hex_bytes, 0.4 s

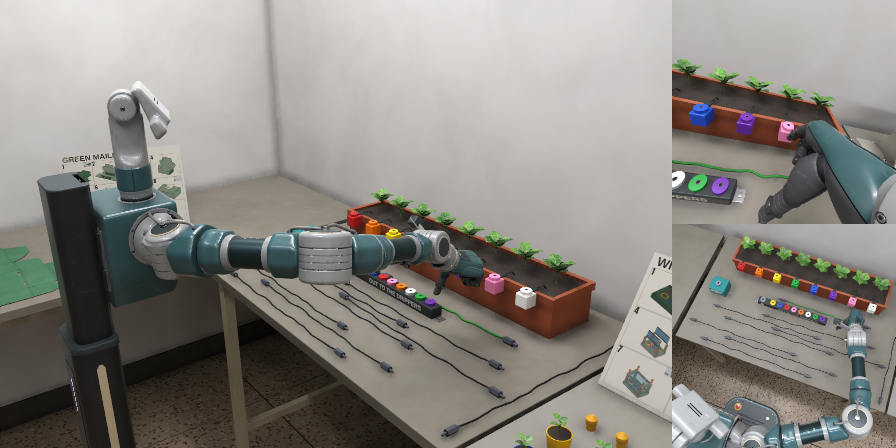R 271 711 1454, 0 90 43, 93 -16 34, 72, tips 15 -12 123, 15 105 124, 6 44 75, -10 40 66, -22 39 60. Base. Camera 836, -1 35 94, 100 4 0

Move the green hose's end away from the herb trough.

5218E074F86014746D40E800800800800800800800800800800800800800800800800800800
